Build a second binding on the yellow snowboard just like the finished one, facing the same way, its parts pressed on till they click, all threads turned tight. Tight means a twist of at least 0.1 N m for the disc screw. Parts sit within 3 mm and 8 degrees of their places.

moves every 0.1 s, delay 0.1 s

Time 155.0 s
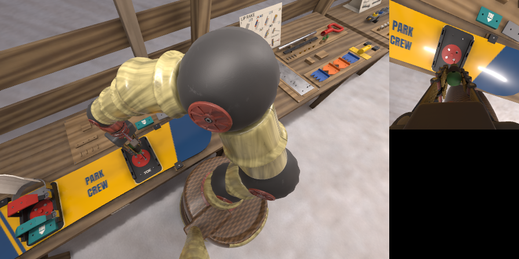C561 R432665317501600500566499576031e508533284

R500504499500555502500
R501504500500555503500
R501504500500554503500
R500504500500554503500
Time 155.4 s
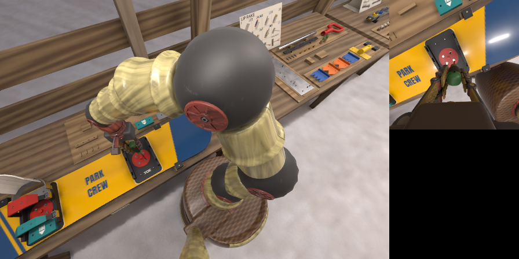C561 R432665317502600500600498505031e507533284

R500504500501555502500
R500504500501555502500
R501504501501554503500
R501504501501551503500
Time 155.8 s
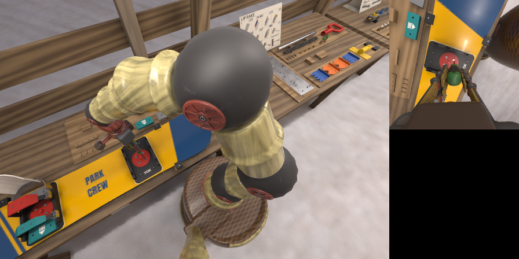C561 R431665317502600499574498432031e507533285

R501504500501533502500
hold
R501504500502503502500
hold
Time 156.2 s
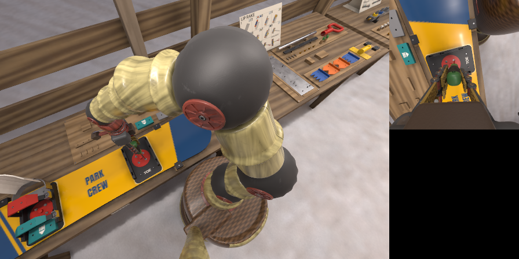C561 R431665317502600499534498406031e507533285

hold
R503500501
R504497501501497502500
R504496501501478501500
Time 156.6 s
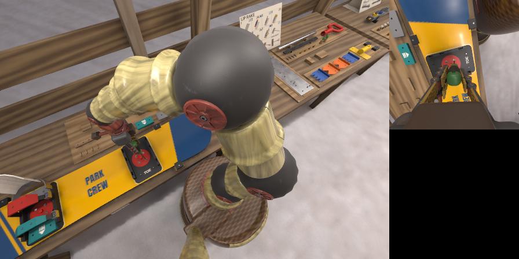C561 R432665318501600500534499406031e508533284

R503496501501458501500
R501498500500449500500
R501498500500447500500
R500498500500447500500
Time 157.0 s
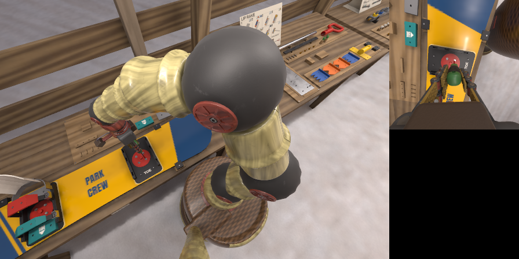C561 R432664318500600500576500435031e510533284

R501498499500447500500
R501498499501447500500
R501498499501447500500
R501499499500447499500
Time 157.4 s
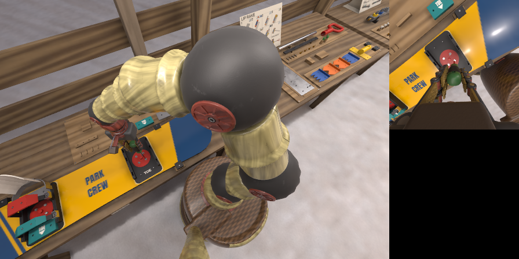C561 R432664318500600500600500509031e510533283

R501499499500447499500
R500498499500447500500
R501498499500446500500
R502498499500446500500
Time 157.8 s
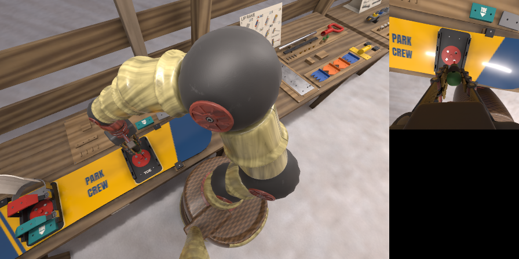C561 R432665317500600500564500577031e509533284

R502498499500447500500
R501498499500447500500
R501499499500447500500
R502499499501447500500
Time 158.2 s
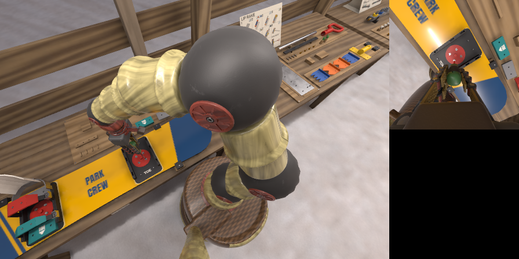C561 R432664317500600500489500599031e509533284

R503498499501447501500
R503498499500446500500
R503498499500446500500
R502498500500447500500
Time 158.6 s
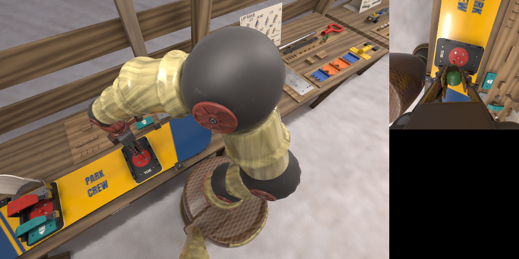C561 R432664317500600500421500562031e510533283

R502498500500447500500
R502498500500447500500
R502499500500450500500
R502502500500469500500
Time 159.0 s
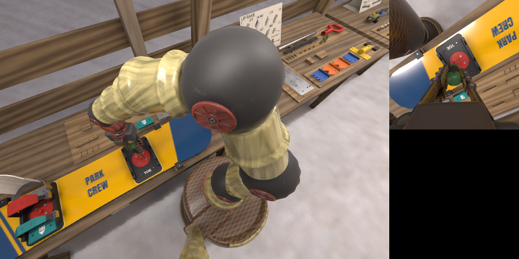C561 R433665317500600500401500487031e510533283

R502505500500492500500
R501503500500520501500
R500501499500542501500
R500501499500552501500
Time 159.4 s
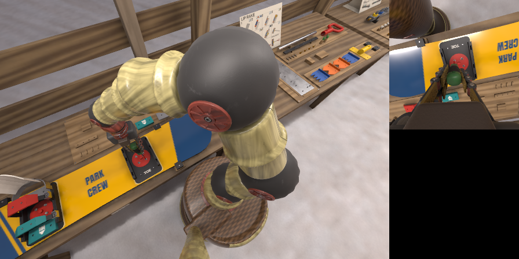C561 R433666317501600500406501465031e509533284

R500501499500554501500
R500501500500554501500
R500501500500554502500
R500501500500555502500
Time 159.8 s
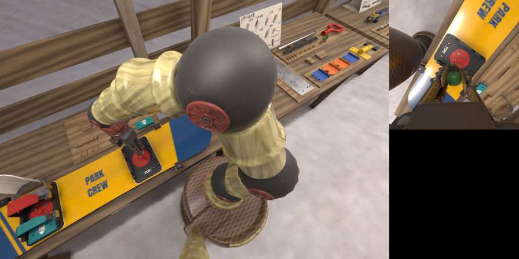C561 R432666317501600500412501547031e508533284

R500501500500555502500
R500501501500554502500
R500501501500554502500
R500501501500554502500
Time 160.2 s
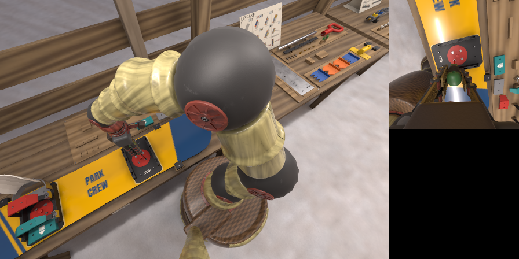C561 R432666317501600500472501596031e508533284

R501501501501555502500
R501501501501555502500
R501501501501554502500
R501501501500554502500
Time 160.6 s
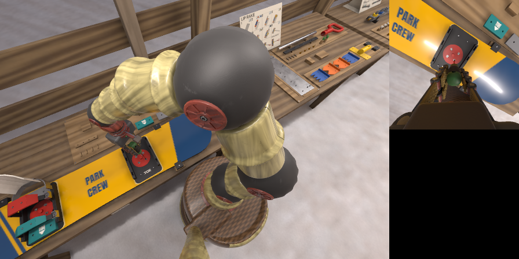C561 R432666317501600500550500587031e507533285

R501501501501554502500
R502501501501555502500
R502501501501555502500
R502501501501554502500
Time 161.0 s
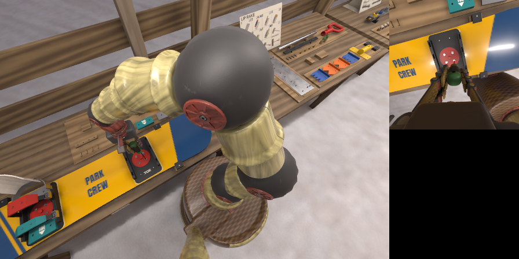C561 R432666318501600500597499525031e507533285

R502501500501554501500
R502501500501555501500
R502501500501555501500
R502501500501554502500
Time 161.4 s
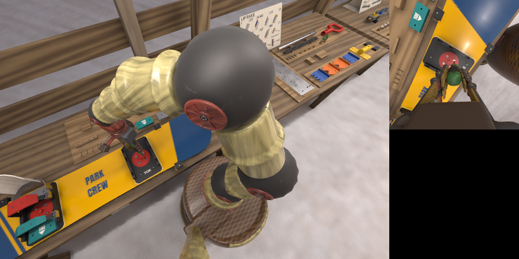C561 R432666318501600500590499457031e508533285

R502501499501550502500
R502501500501532501500
R501501500501513501500
hold
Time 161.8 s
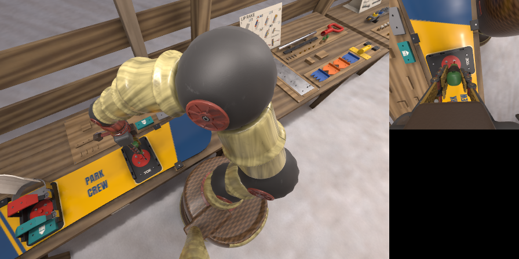C561 R432666318501600500536499407031e508533284

hold
R502497500
R502494500501497502500
R502494500500478501500
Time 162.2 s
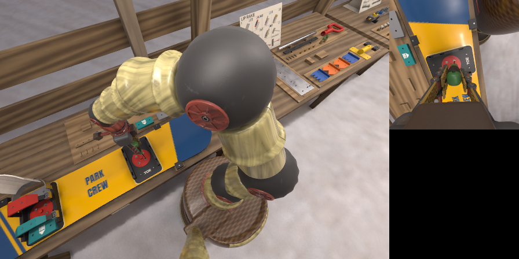C561 R433666317501600500534499406031e508533284

R501496500500458501500
R501498500500449500500
R501498500501447500500
R501498500501447500500
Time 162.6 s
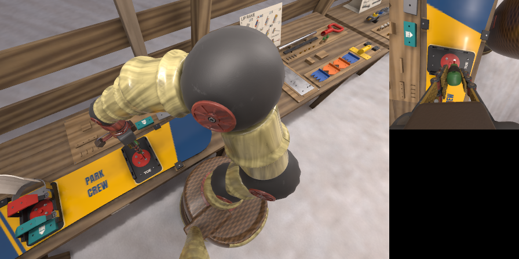C561 R433665318500600500576500435031e510533284

R501498500500447500500
R500498500500447499500
R500498500500447499500
R500498500500446500500
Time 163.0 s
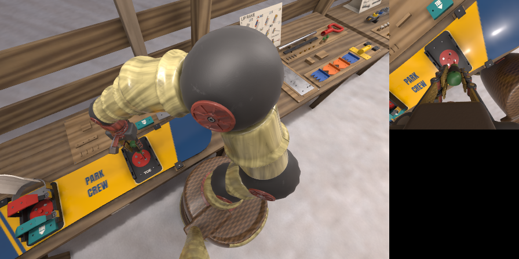C561 R432665318500600500600500508031e509533284

R501498499500446500500
R502498499500447500500
R501498499500447500500
R501499499500447500500
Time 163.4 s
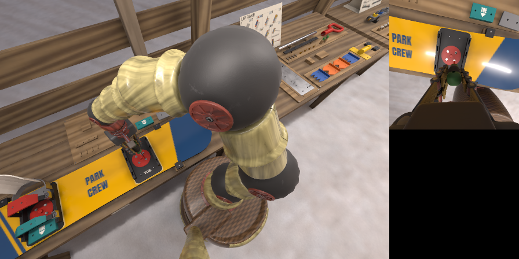C561 R432665317500600500563500577031e509533284

R501499499501447500500
R501498499501447500500
R502498499500446500500
R502498499500446500500
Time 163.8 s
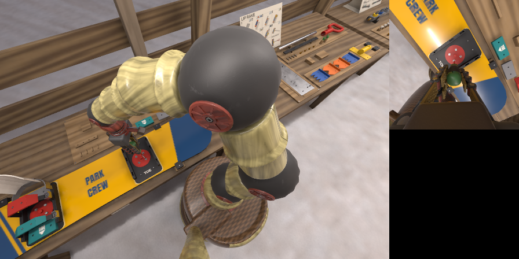C561 R432665317500600500499500600031e509533284

R502498499500447500500
R502498499500447500500
R502498499500447500500
R502498499500447500500
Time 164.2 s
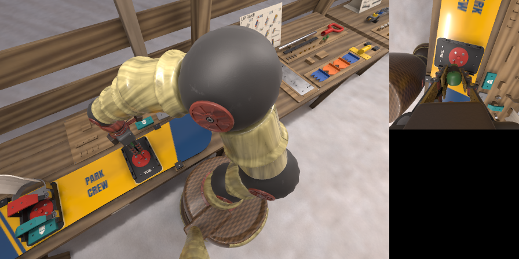C561 R432665317500600500421500562031e509533284

R502498499500447500500
R503498500500446500500
R503499500500450500500
R502502500500469501500
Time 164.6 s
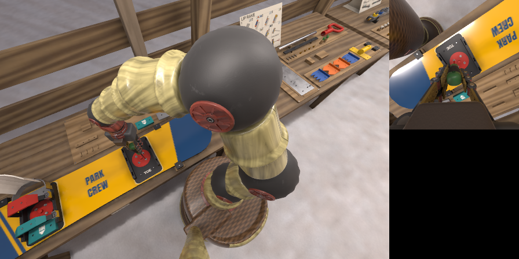C561 R432665317501600500401501487031e509533284

R501505500500492501500
R501504500500520500500
R500501499500542501500
R500501499500552501500
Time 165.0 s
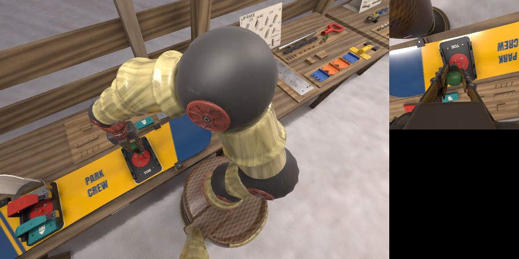C561 R432666317501600500404501472031e508533284

R500501500500554502500
R500501500500555502500
R500501500500555502500
R500501501500554502500
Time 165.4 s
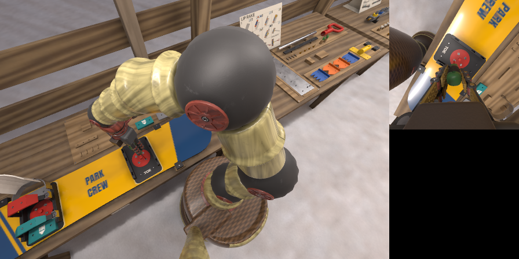C561 R432666317501600500412501548031e508533284

R500501501500554502500
R500501501500555502500
R500501501501555502500
R501501501501554502500
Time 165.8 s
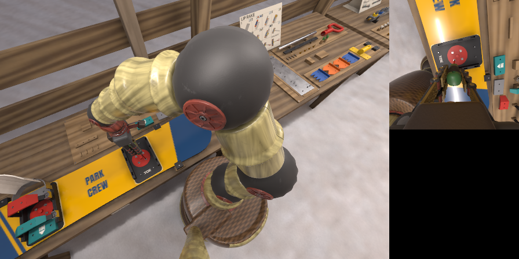C561 R432666317501600499473501596031e507533285

R501501501501554502500
R501501501501554502500
R501501501501555502500
R502501501501555502500
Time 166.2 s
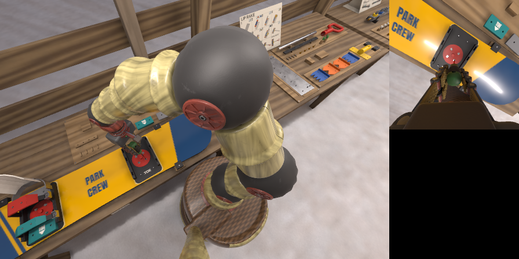C561 R432666317501600500549500587031e507533285

R502501501501554502500
R502501501501554502500
R502501501501555502500
R502501500501555502500
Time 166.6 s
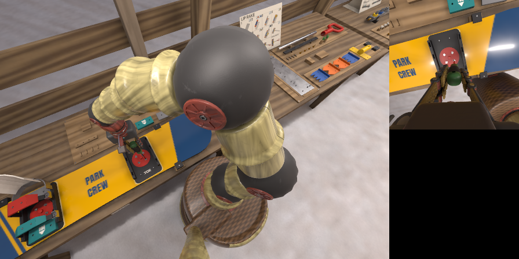C561 R432666318501600500594499535031e507533285

R502501500501554502500
R502501500501554501500
R502501500501555501500
R502501499501555502500
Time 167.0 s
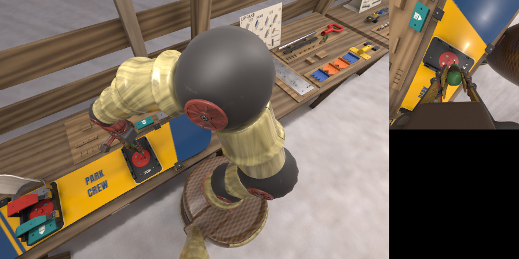C561 R432666318501600500586499449031e507533285

R502501499501551502500
R502501500501532502500
R501501500500512501500
hold
